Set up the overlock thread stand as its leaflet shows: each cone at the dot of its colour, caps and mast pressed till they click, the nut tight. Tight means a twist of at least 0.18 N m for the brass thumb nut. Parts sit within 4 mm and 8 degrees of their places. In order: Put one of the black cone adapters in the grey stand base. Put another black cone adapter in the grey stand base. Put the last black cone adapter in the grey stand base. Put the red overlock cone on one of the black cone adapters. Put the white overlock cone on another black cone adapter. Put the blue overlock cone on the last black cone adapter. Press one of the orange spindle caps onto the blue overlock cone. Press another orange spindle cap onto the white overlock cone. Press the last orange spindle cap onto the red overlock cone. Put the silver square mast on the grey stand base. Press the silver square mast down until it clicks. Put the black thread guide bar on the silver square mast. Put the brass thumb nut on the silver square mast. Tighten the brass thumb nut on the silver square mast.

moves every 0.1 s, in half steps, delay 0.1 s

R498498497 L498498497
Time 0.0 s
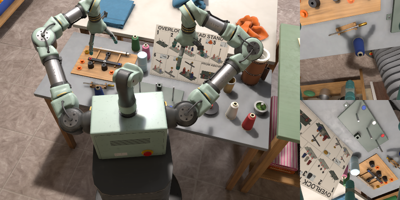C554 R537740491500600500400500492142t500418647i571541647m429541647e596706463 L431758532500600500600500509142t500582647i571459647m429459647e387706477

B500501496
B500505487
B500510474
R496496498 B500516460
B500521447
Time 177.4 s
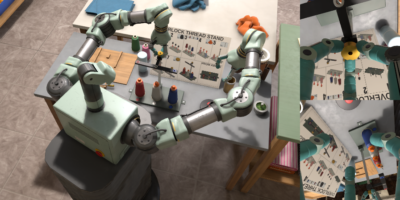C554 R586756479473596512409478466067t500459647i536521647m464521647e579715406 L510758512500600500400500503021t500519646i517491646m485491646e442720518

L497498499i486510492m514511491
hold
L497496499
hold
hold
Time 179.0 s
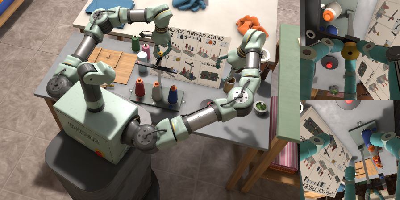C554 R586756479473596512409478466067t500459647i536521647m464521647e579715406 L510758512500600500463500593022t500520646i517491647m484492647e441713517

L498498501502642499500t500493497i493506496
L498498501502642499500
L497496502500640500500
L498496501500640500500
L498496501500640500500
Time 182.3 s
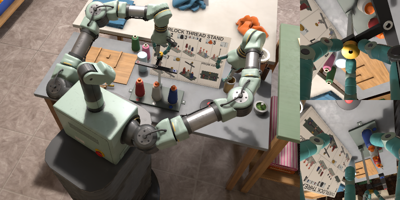C554 R586756479473596512409478466067t500459647i536521647m464521647e579715406 L509757512500600500479500402029t500523646i519490646m480490647e438701513

L496498498500366500500i501499500
L496498498500366500500
L497498499500366500500t500501500i501499500e508518505
L497498499500366500500
L496498498500366500500
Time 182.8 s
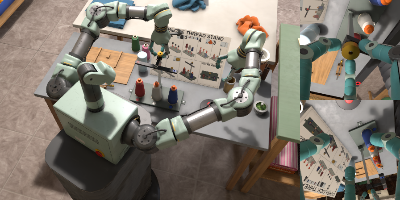C554 R586756479473596512409478466067t500459647i536521647m464521647e579715406 L509757512500600500569500427032t500524646i521489646m479488647e439703514

L495500499500366500500
L496498498500366500500
L497498499500366500500
L497498499500366500500
L497498499500366500500e510522505
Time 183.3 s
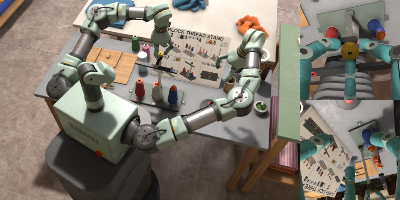C554 R586756479473596512409478466067t500459647i536521647m464521647e579715406 L509757512500600500599500517033t500524646i521488646m479488647e439705515

L496498498500366500500
L496498498500366500500
L496498500500366500500
L497498499500366500500
L497496499500364500500
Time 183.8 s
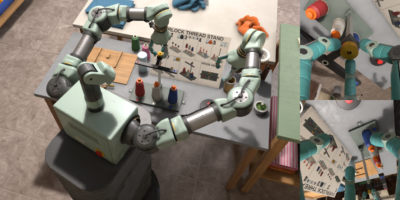C554 R586756479473596512409478466067t500459647i536521647m464521647e579715406 L509757512500600500541500591033t500524646i521488646m479488647e440709516

L496498498500366500500e512526504
L496498498500366500500
L496498498500366500500
L497498499500366500500
L497498499500366500500
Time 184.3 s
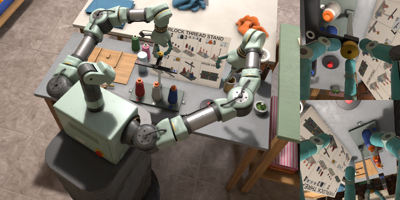C554 R586756479473596512409478466067t500459647i536521647m464521647e579715406 L509757512500600500447500585033t500524646i521488646m479488647e441714518

L497498499500366500500
L497498499500370500500
L497498499500388500500
L497498499500412500500
L496498498500446500500
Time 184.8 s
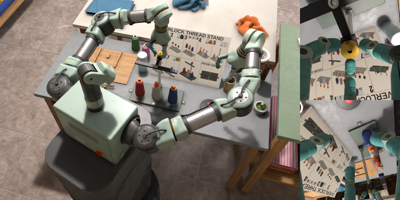C554 R586756479473596512409478466067t500459647i536521647m464521647e579715406 L509757512500600500400500506033t500524646i521488646m479488647e442718518

hold
hold
hold
hold
L497498499500504500500t500495500i496502500m505502500
L497500499500510500500
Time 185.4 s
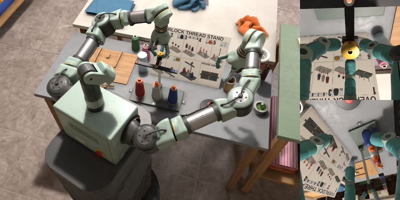C554 R586756479473596512409478466067t500459647i536521647m464521647e579715406 L509757512500600500402500482032t500524646i521488646m479488647e442719518

L497500499500524500500i496502500m505503499
L497498499499542498500t500501500i496502500m505503500e500504500
L496498500499574498500t500501500i496502500m501500500
L497498499500604500500t500496499i497502499m504501499
L497498499502626499500t500491497i492505496m509504495
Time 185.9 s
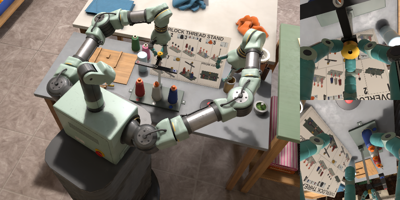C554 R586756479473596512409478466067t500459647i536521647m464521647e579715406 L509757512500600499401500512025t500522647i517490647m483491647e442719518

L497498499502632499500t500489496i488508493m514507493
L495498499500634500500t500489495i487509492m514508492
L495496499500634500500
L496496500500634500500
L496496500500634500500i489510493m514507493
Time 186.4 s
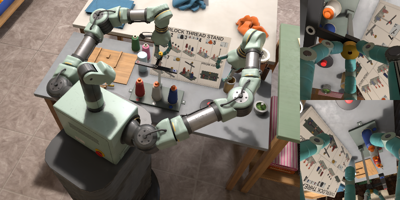C554 R586756479473596512409478466067t500459647i536521647m464521647e579715406 L510758512500600500453500588021t500519646i515489646m484492646e441713517

L496496500500634500500e501486495
L496496500500634500500
L497496502500634500500
L497496502500634500500
L497496502499634498500
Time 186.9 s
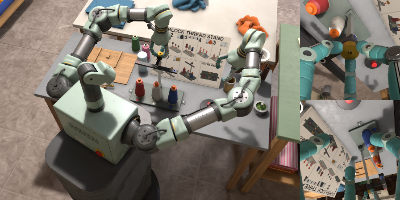C554 R586756479473596512409478466067t500459647i536521647m464521647e579715406 L510758512499600500547500588021t500519646i515489646m484491647e440709516

L497496502499634498500
L497496502499634498500
L497494502502634499500
L497496502502634499500
L497496502502634499500i490511494m514506493
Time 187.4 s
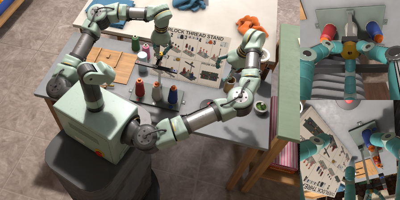C554 R585756479473596512409478466067t500459647i536521647m464521647e579715406 L509758512500600500600500510021t500519646i515489646m484491647e439705515

L498496501500634500500e504496495
L498494501500634500500
L499496503500634500500
L498494501501634497500
L498496501501634497500
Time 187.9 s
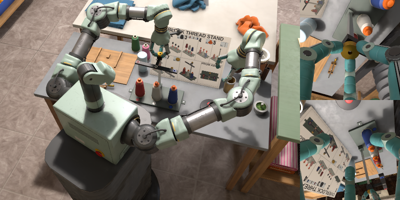C554 R585756479473596512409478466067t500459647i536521647m464521647e579715406 L509758512499600500564500423021t500519646i515489646m484491647e439703514

L498494501501634497500
L500494500500634500500
L500494500500632500500
L499494498500614500500
L499494498500590500500
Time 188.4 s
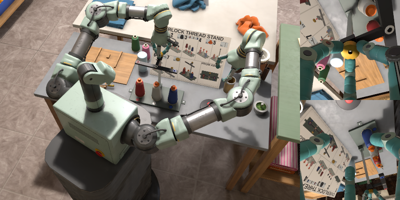C554 R586756479473596512409478466067t500459647i536521647m464521647e579715406 L509758512500600500472500404021t500519646i516490646m484491646e438701513

L499494498500554500500
Lt500491496i491508494m512505494
Lt500492497i493508496m510504495
Lt500491496i491508495m512505494
Lt500490495i490509494m513506493
Lt500492496i492507495m510505495
L496496498501496497500t500497499i497502499m503502499
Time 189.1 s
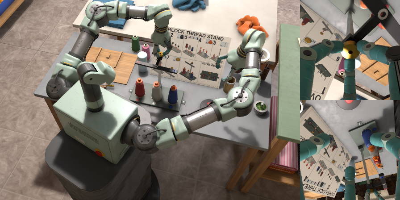C554 R586756479473596512409478466067t500459647i536521647m464521647e579715406 L509758512499600500443499418021t500520646i516490646m485491646e439700513

L496496498501490497500t500501500i501500500m499500500
L496498498500476500500t500502500i502499500m498499500
L498498497500458500500t500503500i503498500m497499500
L497498499500426500500t500503500i503498500m497499500
L497498499500396500500
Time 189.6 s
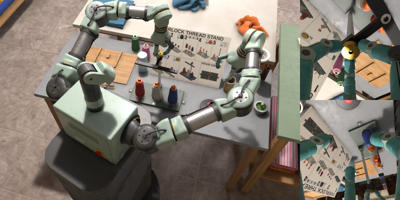C554 R586756479473596512409478466067t500459647i536521647m464521647e579715406 L510758512500600500457500410028t500523646i518489647m482489647e439700513

L496498500500374500500t500501500e506518506
L496500498500368500500i501500500m498499500
L496500498500366500500i501500500
L496498498500366500500
L496496500500364500500i501500500
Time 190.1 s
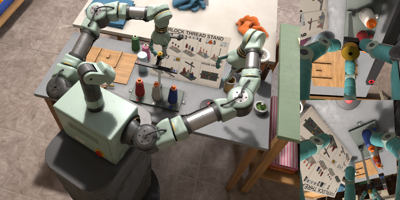C554 R586756479473596512409478466067t500459647i536521647m464521647e579715406 L509758512500600500545500410032t500525647i520488647m479488647e439702514

L497496499502364499500
L497498499502366499500
L497500499500366500500
L496500498500366500500
L496498500500366500500e506522506
